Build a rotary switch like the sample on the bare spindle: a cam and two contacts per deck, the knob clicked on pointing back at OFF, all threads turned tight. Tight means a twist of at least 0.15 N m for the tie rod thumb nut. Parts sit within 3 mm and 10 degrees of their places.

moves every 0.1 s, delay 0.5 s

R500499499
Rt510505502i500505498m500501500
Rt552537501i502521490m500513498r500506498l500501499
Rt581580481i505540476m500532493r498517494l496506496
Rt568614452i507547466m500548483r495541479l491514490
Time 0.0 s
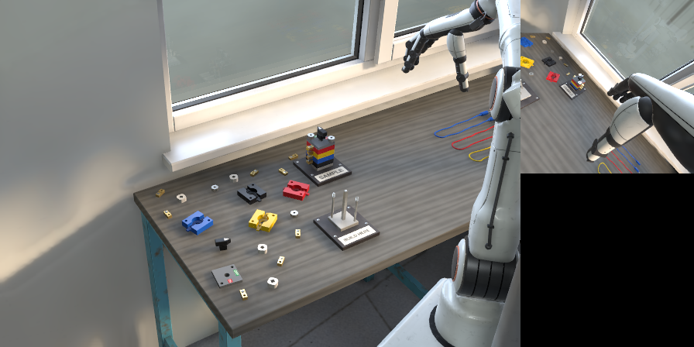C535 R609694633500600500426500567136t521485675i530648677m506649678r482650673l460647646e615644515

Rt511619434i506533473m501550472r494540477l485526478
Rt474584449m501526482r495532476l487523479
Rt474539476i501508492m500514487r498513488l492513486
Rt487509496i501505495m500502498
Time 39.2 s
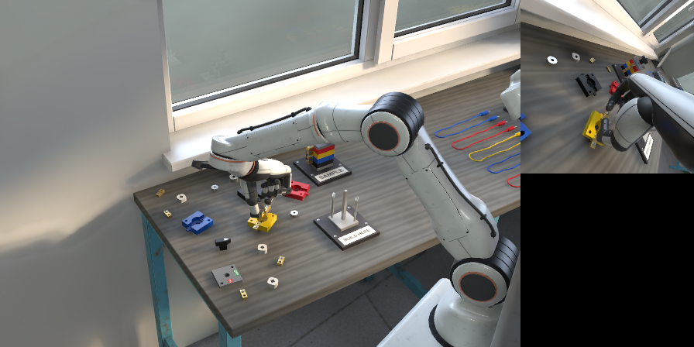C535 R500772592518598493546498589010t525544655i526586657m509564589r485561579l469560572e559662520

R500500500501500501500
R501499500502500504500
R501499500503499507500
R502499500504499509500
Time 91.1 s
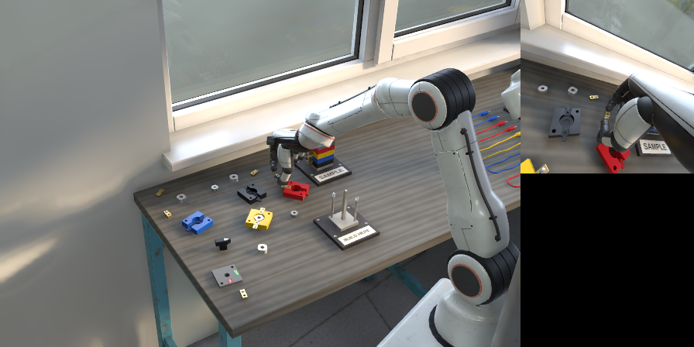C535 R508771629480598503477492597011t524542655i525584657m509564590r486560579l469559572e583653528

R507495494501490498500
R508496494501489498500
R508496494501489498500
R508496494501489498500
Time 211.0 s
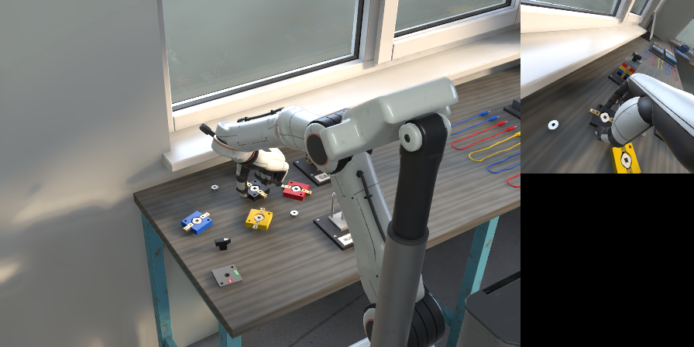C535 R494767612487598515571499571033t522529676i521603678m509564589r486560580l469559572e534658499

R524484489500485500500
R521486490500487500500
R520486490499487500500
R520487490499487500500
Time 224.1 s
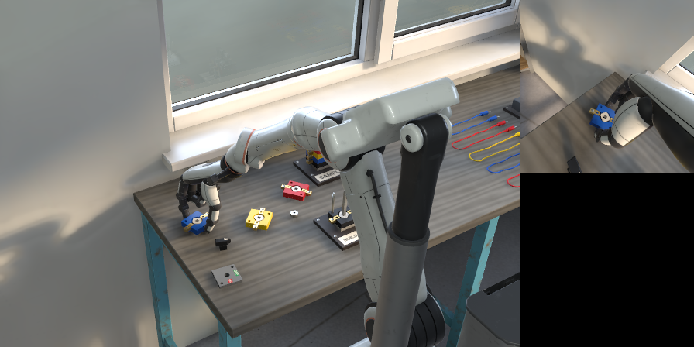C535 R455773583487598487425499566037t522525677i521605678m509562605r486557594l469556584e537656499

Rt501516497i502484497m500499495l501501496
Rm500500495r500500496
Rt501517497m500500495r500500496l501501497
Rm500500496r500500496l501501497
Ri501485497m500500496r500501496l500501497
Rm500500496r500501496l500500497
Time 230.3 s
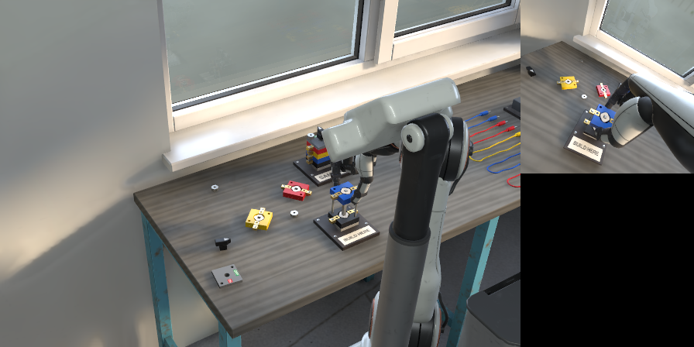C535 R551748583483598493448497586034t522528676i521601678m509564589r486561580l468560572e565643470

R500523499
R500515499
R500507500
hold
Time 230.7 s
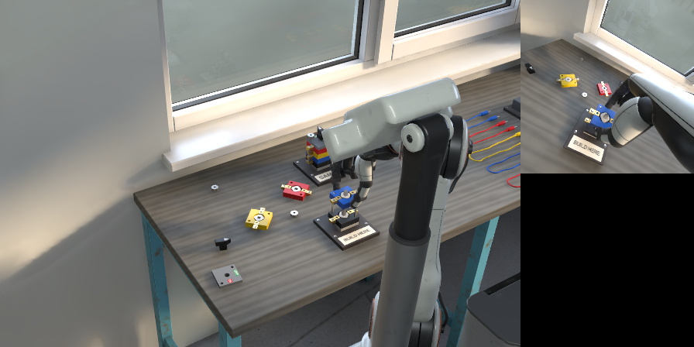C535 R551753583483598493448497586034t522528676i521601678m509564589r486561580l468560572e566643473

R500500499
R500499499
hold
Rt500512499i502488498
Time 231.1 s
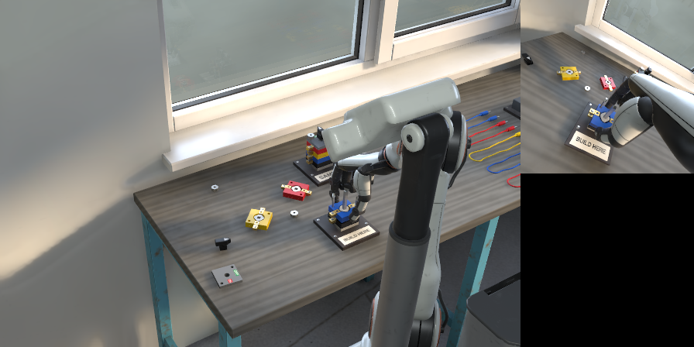C535 R551763583483598493448497586034t522528676i521601678m509564589r486561580l468560572e567644478

Rt500504500i501496500
Rt500499500i500501500
hold
Rt500498500i500501500
Rt500498500i500502500
Rt500495500i500507500m500499502r500499502l500499502
Rt500494500i500508500m500499508r500500505
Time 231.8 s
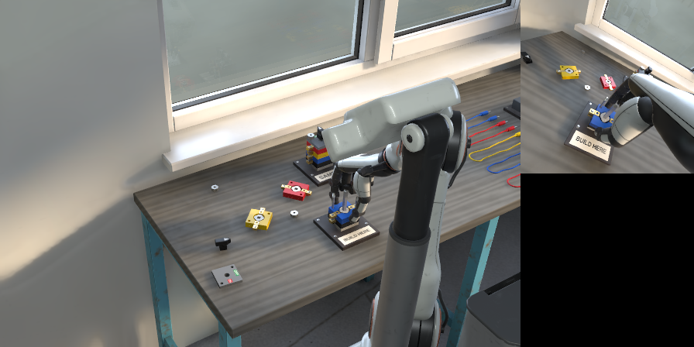C535 R551763583483598493448497586035t521527677i521602678m509564589r486561580l468560572e567644478

Rt500497500m500499508r500499506l501497507
Rm500500509r500499504l502496506
Rm499499508r500496506l501498507
Rm499499507r500498506l501500505
Rm500499504r500498505
Rr500500503l501500502
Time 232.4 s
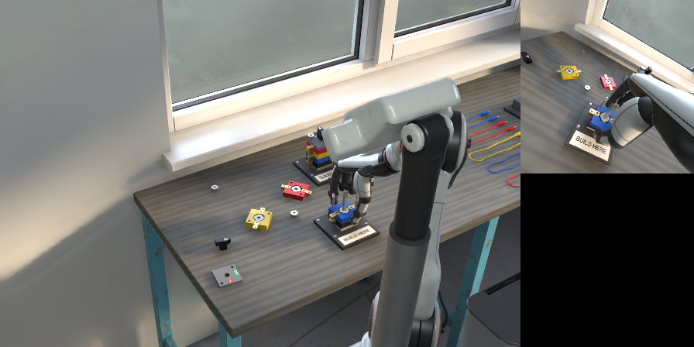C535 R551763583483598493448497586044t521521677i521610678m509563592r486560582l468559574e567644478

Rr500500502
R500498499l500500501
R500492499r500500501
R500483500
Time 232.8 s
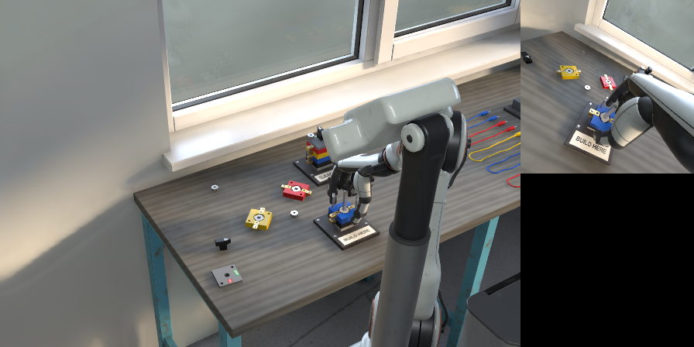C535 R551763583483598493448497586045t521521677i521612678m509562604r486557590l469555582e567644478

R500470500
R499461500500499500500
R494459500500497500500
R487463502499494500500
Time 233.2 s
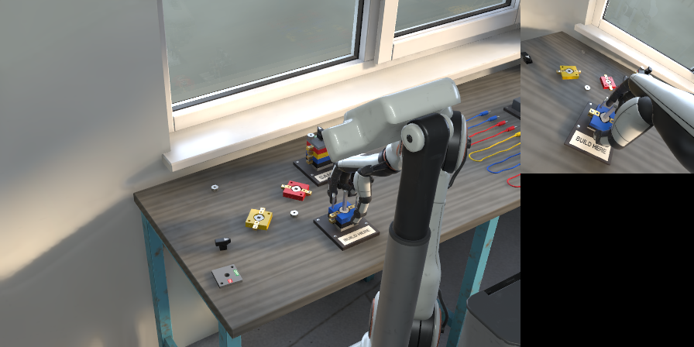C535 R551763583483598493448497586045t521521677i521612678m509562605r486557593l470556584e567644478

R472476505499489499500
R457491507499483500500
R449506508499479500500
R449515509500479500500
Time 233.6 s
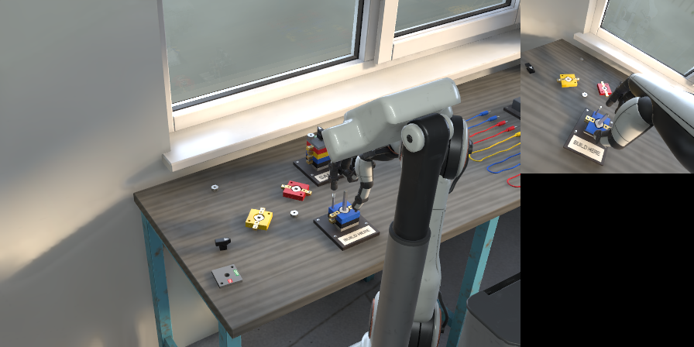C535 R550749583483598493448497585045t521521677i521612678m509562605r486557594l469556585e566643472

R450521508500480501500
R451524508500480501500
R452527508500481501500
R455529507500482502500
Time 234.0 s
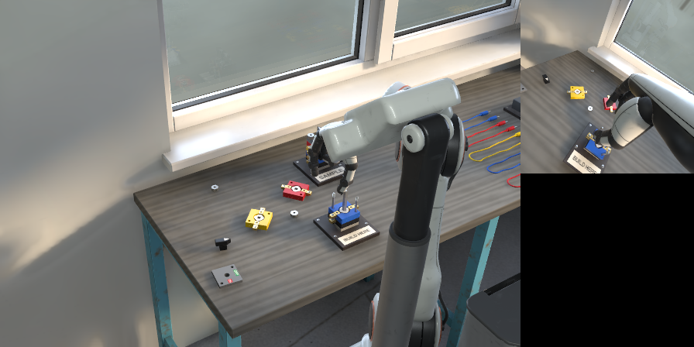C535 R536741585486598489432498573045t521521677i521612678m509562605r486557594l469556585e564643474

R462528505501485502500
R471525504501489502500
R479520503501492501500
R485515502501494501500
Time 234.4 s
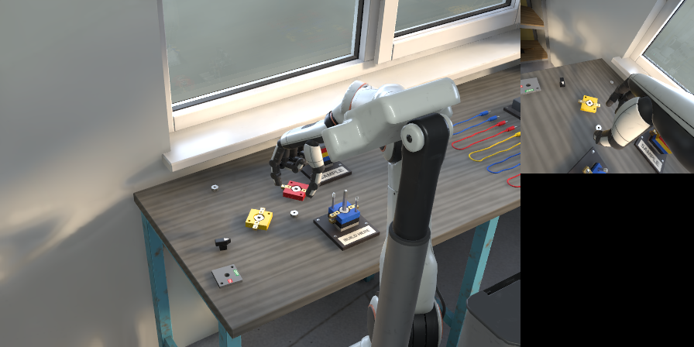C535 R515750589491598485413500549045t521521677i521612678m509562605r486557594l469556585e560648490

R491508501
R497503500500499501500
hold
hold
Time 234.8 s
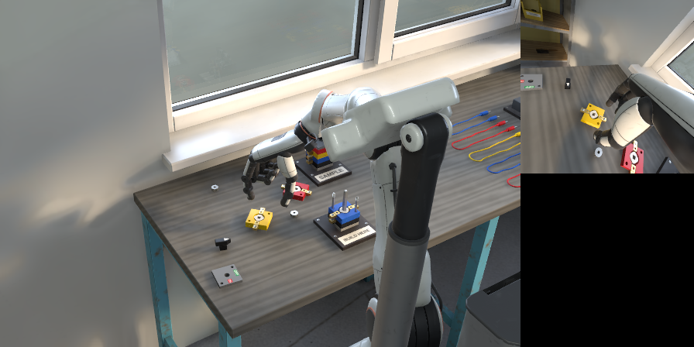C535 R500762591494598483405499530045t521521677i521612678m509562605r486557594l469556585e554656504

hold
hold
hold
R499502495
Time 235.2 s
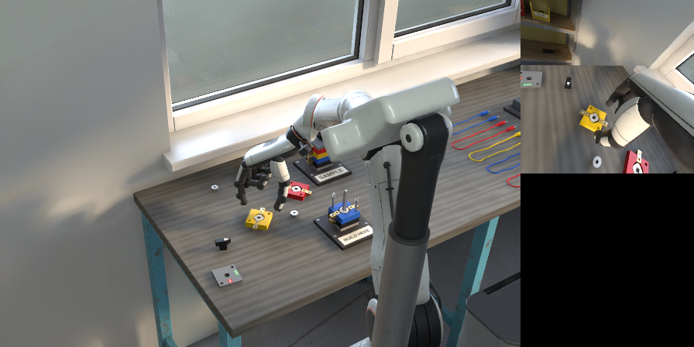C535 R497765592495598483403499525045t521521677i521612678m509562605r486557594l469556585e552659509

R498505491
R497508487
R498510486
R499511490
R499510496
R500509498
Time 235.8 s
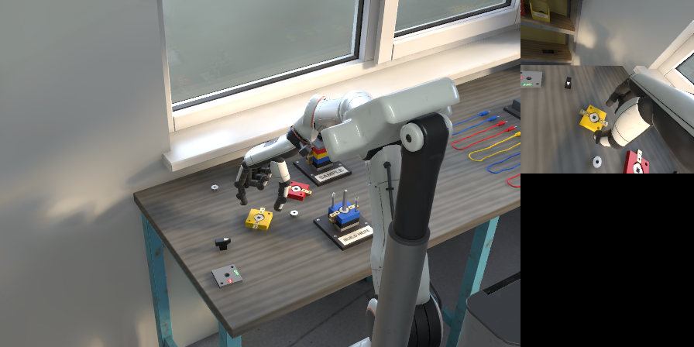C535 R497766591494598483403499525045t521521677i521612678m509562605r486557594l469556585e552659508

R500505499
hold
hold
hold
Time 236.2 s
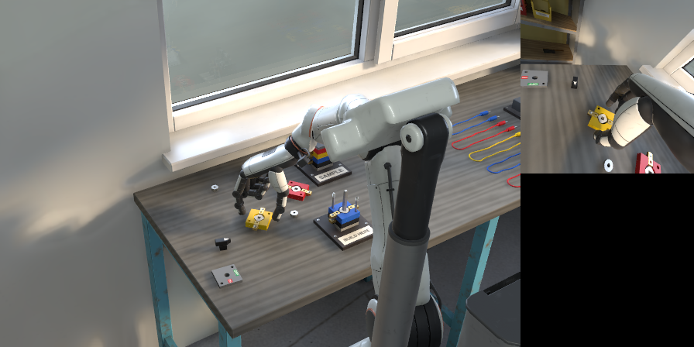C535 R496770587494598483403499526045t521521677i521612678m509562605r486557594l469556585e551658507

hold
hold
Rt500506500i500495500
hold
Ri500494500
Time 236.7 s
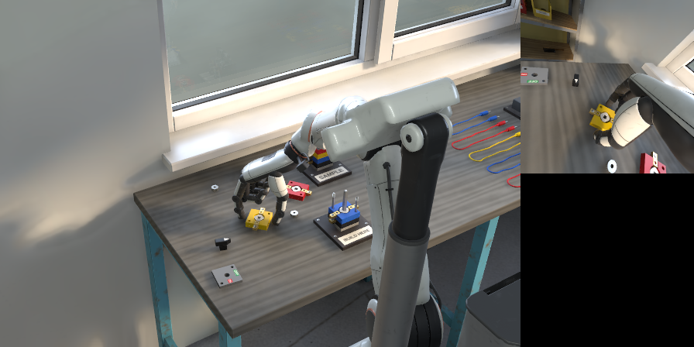C535 R495773587494598483403499525045t522521677i521612678m509562605r486557594l469556585e551658508

Rt500505500i500494500
Ri500494500
Rt500505500i500494500
Rt499501500i500498500
Rt500507499i501493499m500500499r500500499l501500499
Rt500513498i501488497m500500496r500500496l501501496
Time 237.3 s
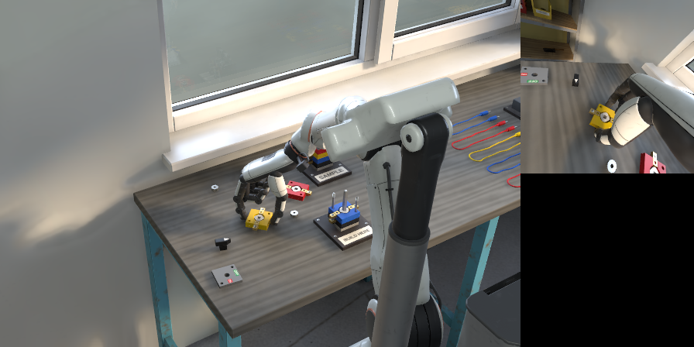C535 R495773587495598483403499525038t522525677i521606678m509562605r486557594l469556585e551658508

Rt501517497i502484496m500500495
Rm500500495r500500496l501501496
Rt501517497i502485497m500500495r500500496l501501497
Rm500500496r500501496l501501497
Ri501485497m500500496r500501496l500501497
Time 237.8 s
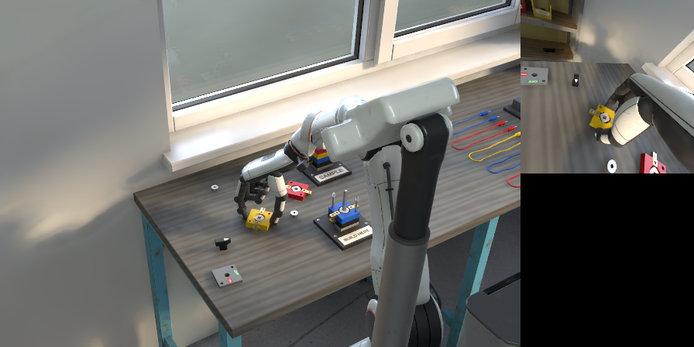C535 R495773587495598483403499525034t522527677i522602678m509561604r486557593l470556584e551658508

Rm500500496r500501496l500500497
Rm500500496r499501496l500501497
Rm500501496r499501496l500501497
R501497499
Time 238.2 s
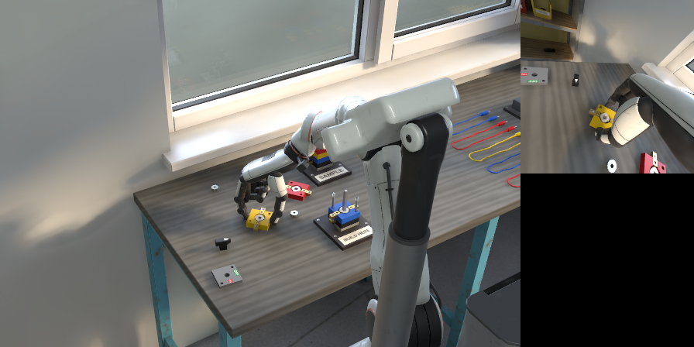C535 R495773587495598483403499525033t522527677i522601678m509562597r486557587l470557579e551658508

R503493499500501501500m500502498r500502498l500501498
R511483499501504501500
R521471498500509500500
R531463497500512500500
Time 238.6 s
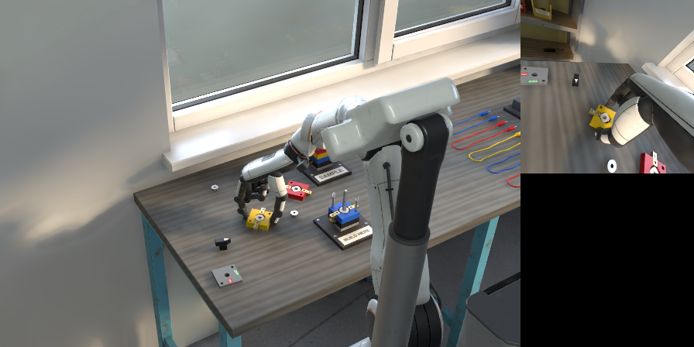C535 R495773587495598483403499525033t522527677i521601678m509562592r486558582l469558575e551658508

R538461497500514500500
R540462497500515500500
R541462497499516499500
R543465496499517499500
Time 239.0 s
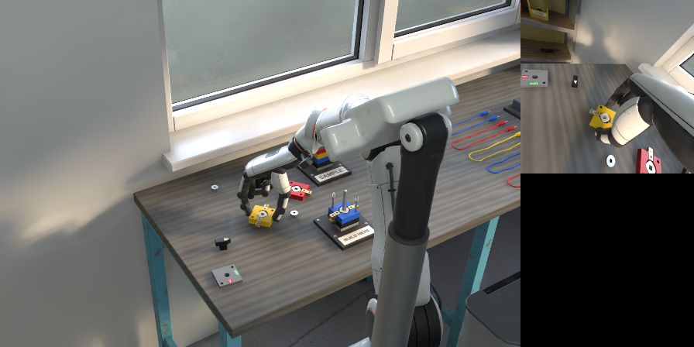C535 R498768586493598484405498530034t522528677i521601678m509564590r486560580l469560573e552657505

R546468496499518499500
R548477496499518499500
R551486496499519499500
R547496496499518499500
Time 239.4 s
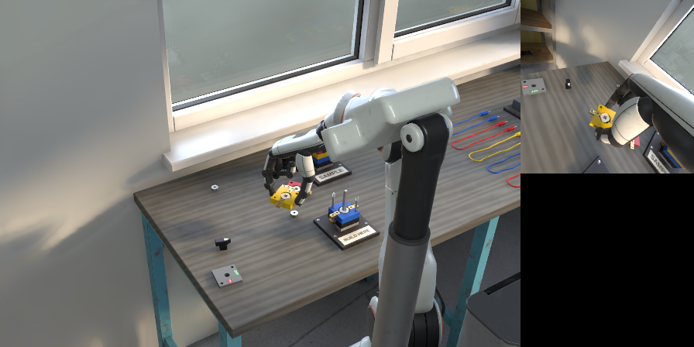C535 R514752585489598486413497550034t522528677i521601678m509564590r486560580l469560572e559648491

R541501496499516499500
R530505497500511498500
R517506498500506498500
R507506499
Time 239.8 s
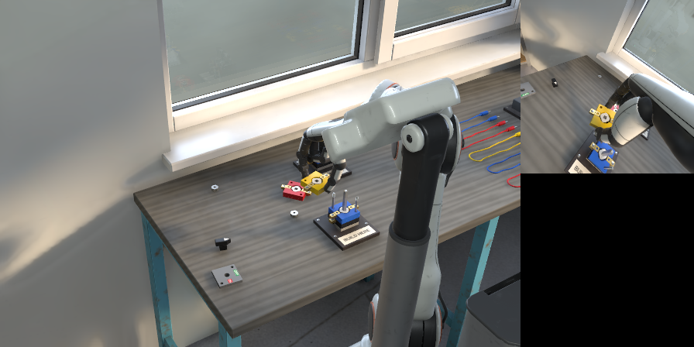C535 R534740584485598489431497572034t522528677i521601678m509564589r486560580l469560572e563644476

hold
R500501500500500499500
hold
hold
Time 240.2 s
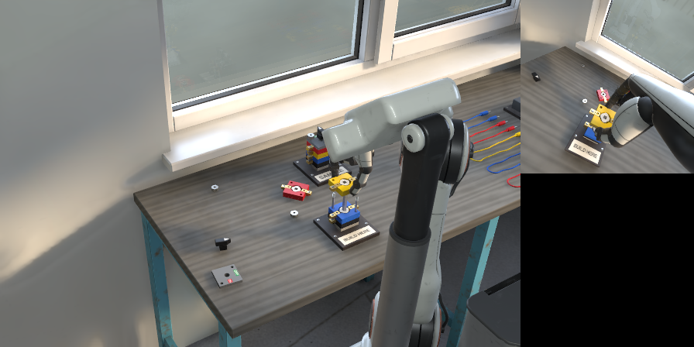C535 R550741582483598492447498585034t522528677i521601678m509564589r486560580l469560572e565642468

hold
hold
hold
hold
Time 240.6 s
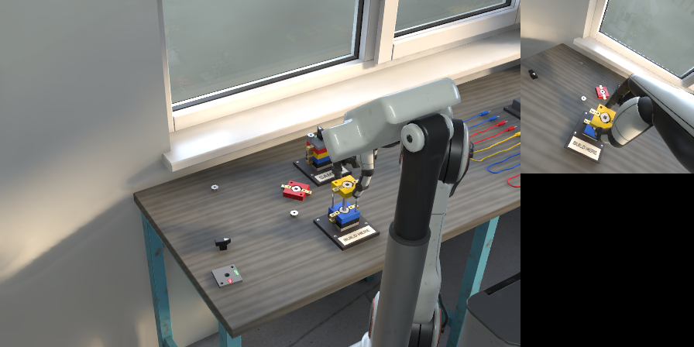C535 R551743582484598492448498586034t522528677i521601678m509564590r486560580l469560572e565642468

R499500500
R499502501499499500500
R499503502499498499500
R499504501
R499504499500500500500
R500505499
R501504499
R500503499
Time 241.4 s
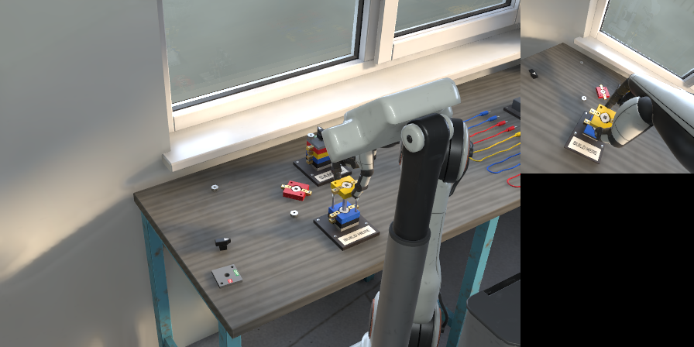C535 R551743583484598491447499585034t522528677i521601678m509564590r486560580l469560572e565642469

R500502500
R500502500
R500502500
R500503499
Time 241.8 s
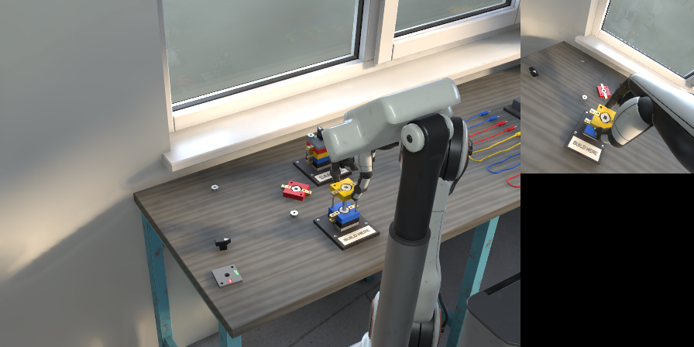C535 R550746583485598491447500585034t522528677i521601678m509564590r486560580l469560572e565643471

hold
hold
hold
R500503500
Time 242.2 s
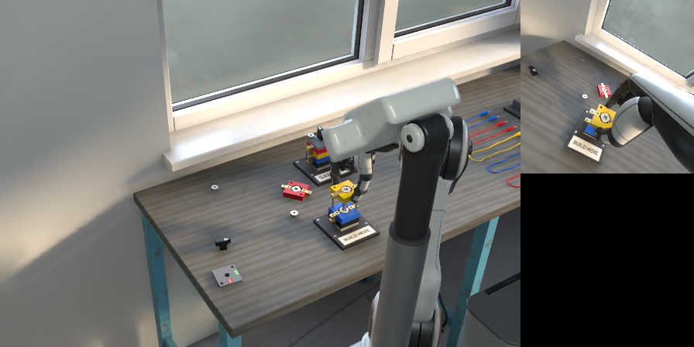C535 R550747583485598491447500585034t522528677i521601678m509564589r486560580l469560572e565643471

R500508500
R500515499
R500520499
R500521499
R500516500
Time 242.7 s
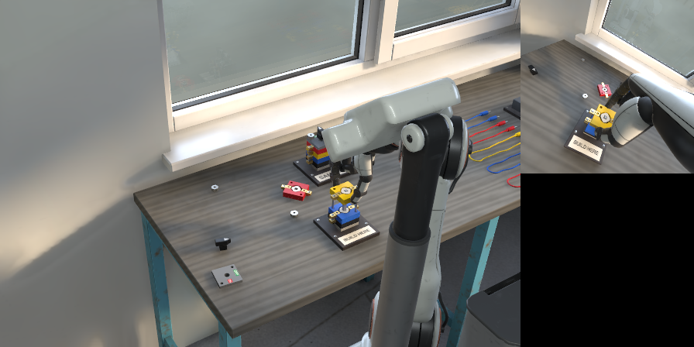C535 R550748583484598491447500585034t522528677i521601678m509564589r486560580l469560572e565643472

R500510499
R501505499501501500500
hold
R500499500
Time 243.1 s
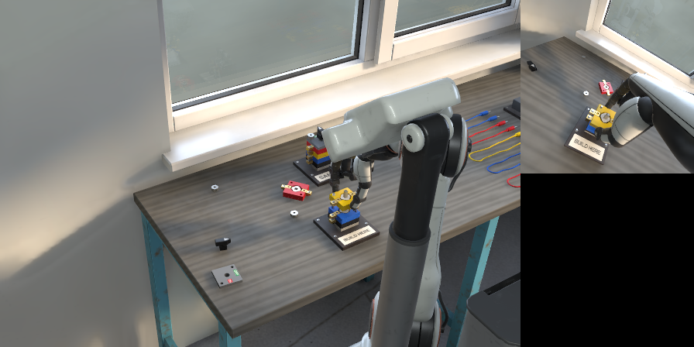C535 R550754583485598490447500585034t522528677i521601678m509564590r486560580l469560572e566643475

hold
hold
Rt500512498i502489498
Rt500504500i501496500
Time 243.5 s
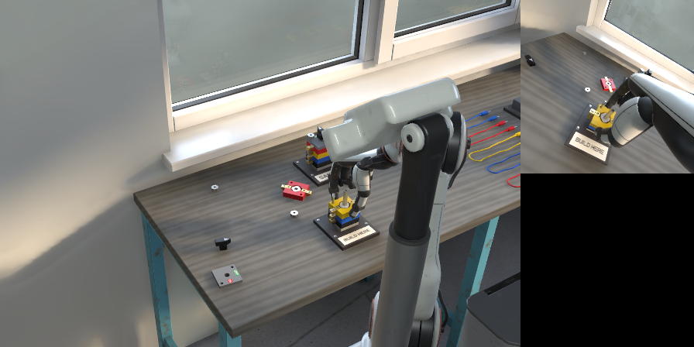C535 R550760583484598491447500585034t522528677i521601678m509564590r486560580l469560572e566644477

Rt500499500i500501500
Rt500499500
Rt500498500i499501500
Rt500498500i500502500
Rt500495500i500507500m500499502r500499502l500499502
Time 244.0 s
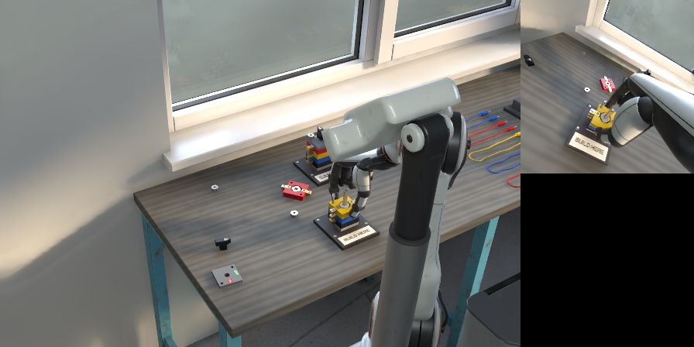C535 R550759583484598491448499585034t522528677i521601678m509564589r486560580l469560572e566644477

Rt500494500i500508500m500499508r500496504l500500504
Rt500497500i500506500m500497510r500498508l500498505
Rm500499510r500499506l501497508
Rm500500507r500500504
Rm500501505r500500503l501498504
Rr500500503l501500502
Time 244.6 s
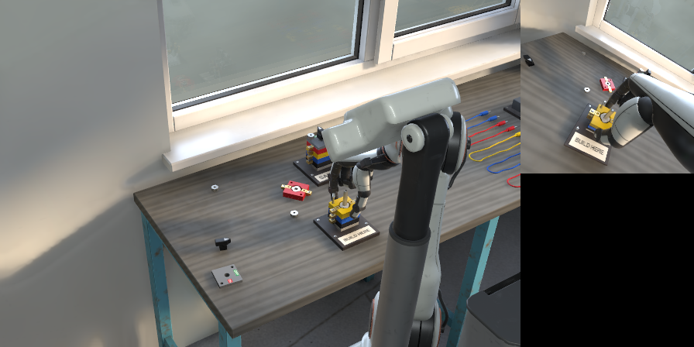C535 R550759583484598491448499585040t521523677i521606678m509564590r486560580l469559573e566644477

Rr500500503l501500502
Rr500500503
R500498499r500500503
R500492499
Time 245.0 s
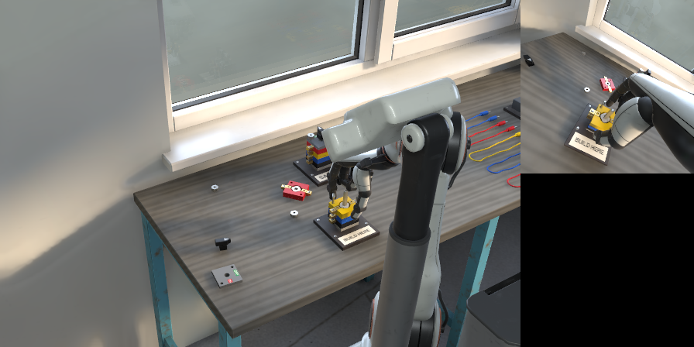C535 R550759583484598491448499585045t521520677i521612678m509562602r486557588l469556581e566644477

R500483499
R500471500
R499463501500501500500
R494465508499507500500
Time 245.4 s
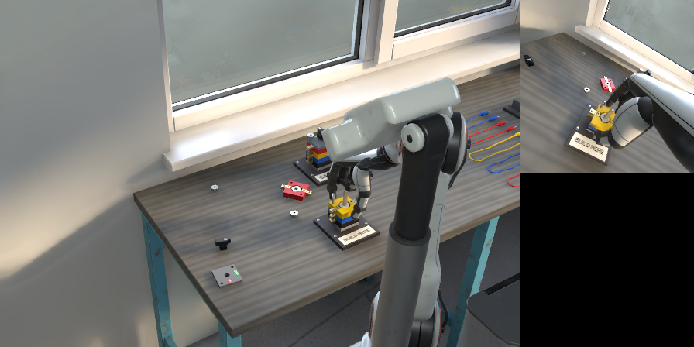C535 R550759583484598491448499585045t521520677i521612678m509562605r486557592l470556584e566644477

R488472516499513500500
R483486521500518500500
R482495524501521500500
R481501525501522500500
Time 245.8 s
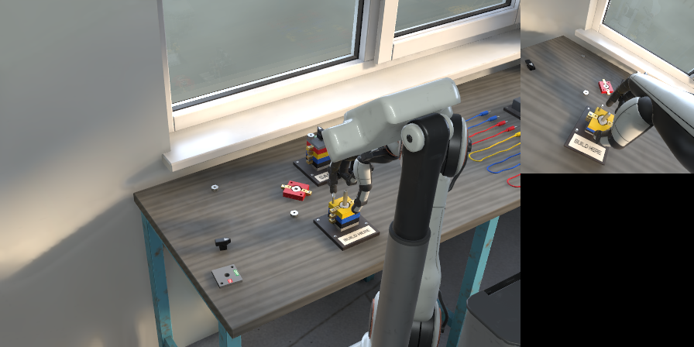C535 R550752583484598492448499585045t521520677i521612678m509562605r486557594l470556584e565643473

R483507522501519500500
R485513519502516500500
R486516517502515500500
R486517516501515499500
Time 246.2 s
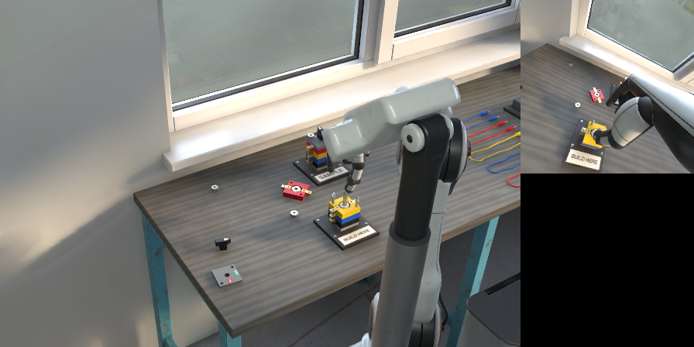C535 R546741589483598494463500593045t521520677i521612678m509562605r486557594l470556584e564642469

R488520514501513499500
R489522513502512500500
R489523513501512500500
R489522513501512499500
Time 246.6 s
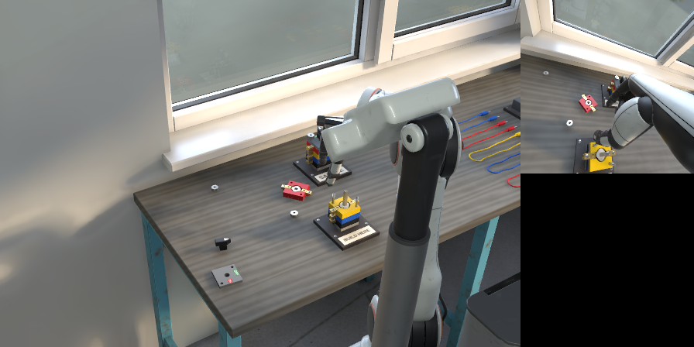C535 R539744599481598499491500600045t521520677i521612678m509562605r486557594l470556584e562643472

R489522513501512499500
R490521512501511500500
R492518511501509500500
R495512508501507499500
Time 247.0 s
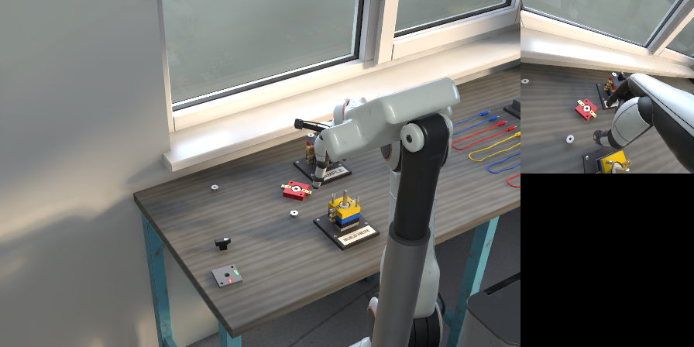C535 R533752606481598503512499599045t521520677i521612678m509562605r486557594l470556584e559645479

R497507504501504499500
R499502501501502500500
hold
hold
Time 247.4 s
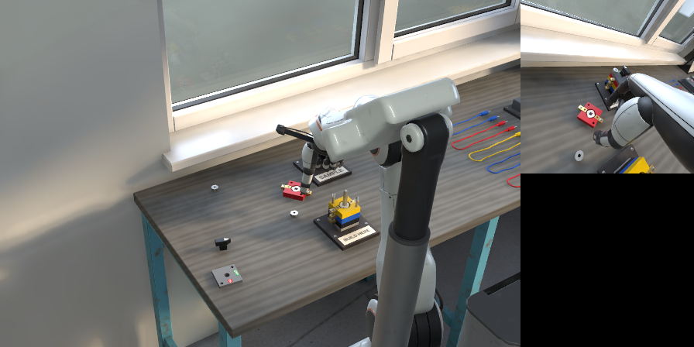C535 R529761613482598506529499596045t521520677i521612678m509562605r486557594l470556584e555648488

hold
hold
hold
R496502501
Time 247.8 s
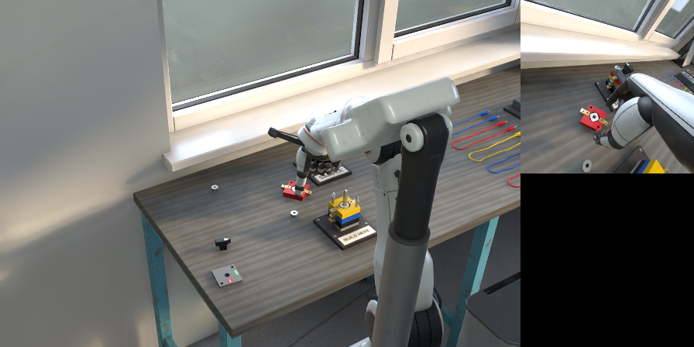C535 R527765615483598508536498593045t521520677i521612678m509562605r486557594l470556584e553650492

R492505502
R489508504
R488510504
R492511503
R497510501
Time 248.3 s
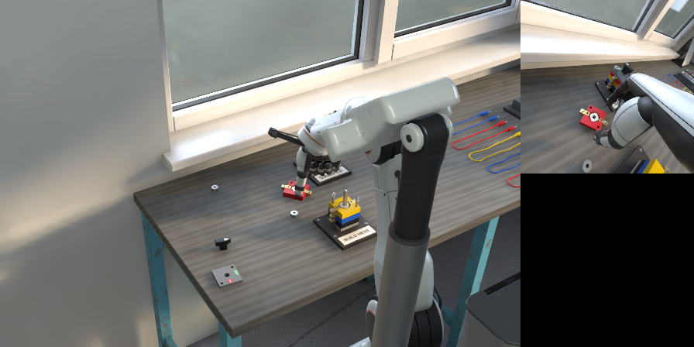C535 R527765615483598508536498593045t521520677i521612678m509562605r486557594l470556584e553650492

R500507499
R501505499
hold
R500500499
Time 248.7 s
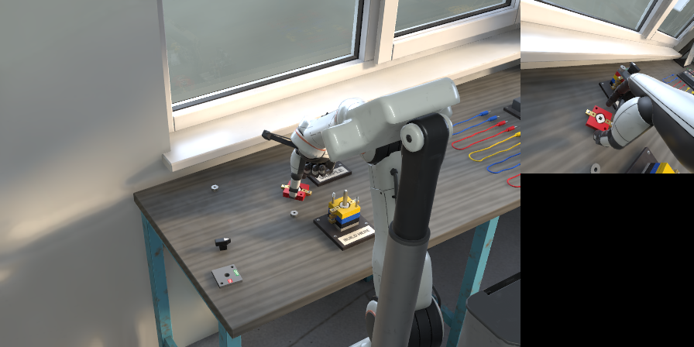C535 R522769617483598508536499593045t521520677i521612678m509562605r486557594l470556584e551651496

R500500499t500501500
hold
hold
hold
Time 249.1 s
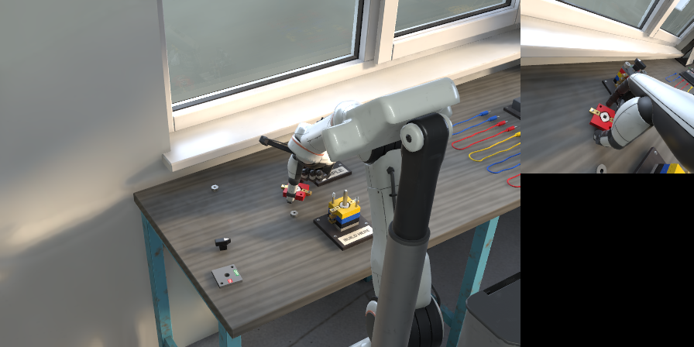C535 R522773618483598508536498593046t521520677i521612678m509562605r486557594l470556584e550653498

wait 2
Rt500506500i500495500
hold
Ri500495500
Rt500505500i500494500
Rt500505500i500494500
Rt500505500i500494500
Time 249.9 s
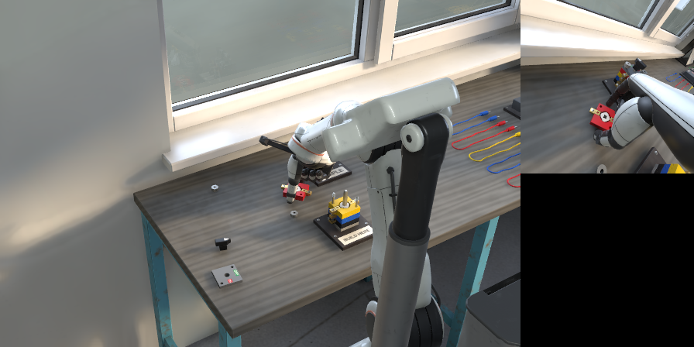C535 R522773617482598508536499593045t521521677i521612678m509562605r486557594l470556584e550653498

Rt500506500i500494500
Rt500504499i500497499
Rt500509498i501492498m500500498r500500498l500500498
Rt501515497i502487497m500499495r500500496l500500496
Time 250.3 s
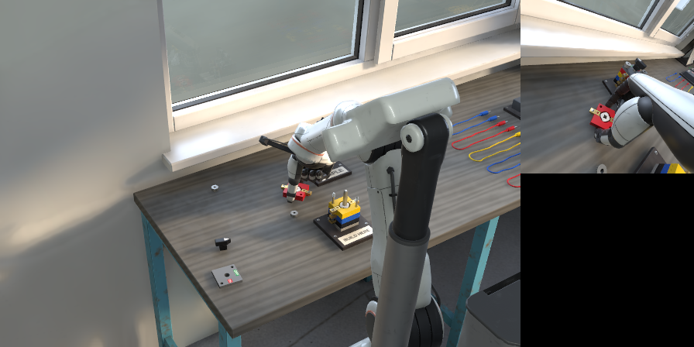C535 R521773617482598508536499593038t521525677i521605678m509562605r486557594l470556584e550653498

R501500500t501517497i502485497r500500496l501501496
Rm500500495r500500496l501501496
Rt501516498m500500495r500500496l501501497
Rr500500496l500501497
Rm500500496r500501496l500501497
Rm500500496r499501496l500501497
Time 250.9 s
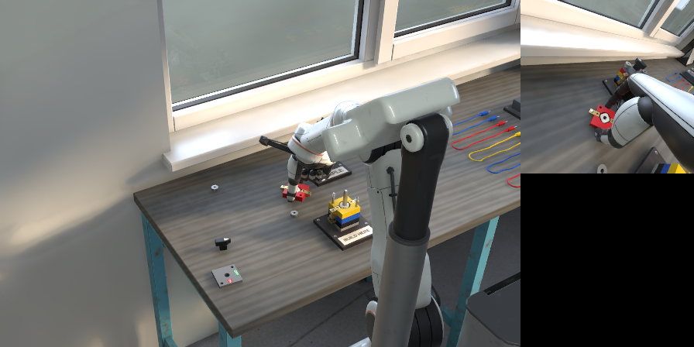C535 R521773617482598508536499593033t521527676i522601678m509562601r486557591l470556581e550653498

hold
R501498499m500501497r500501497l500501497
R502493498501499499500
R505485495501496499500m500502498r500502498l500501498
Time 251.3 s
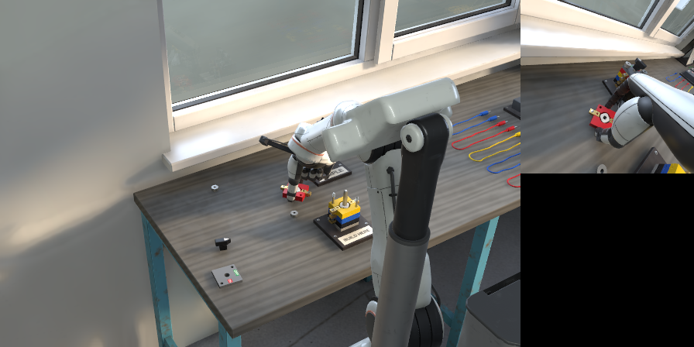C535 R521773617482598508536499593033t522527676i521601678m509561596r486557586l470558577e550653498

R510475489500492500500
R514470485500489501500
R513472484500488500500m500500499r499502499
R513475485499488500500
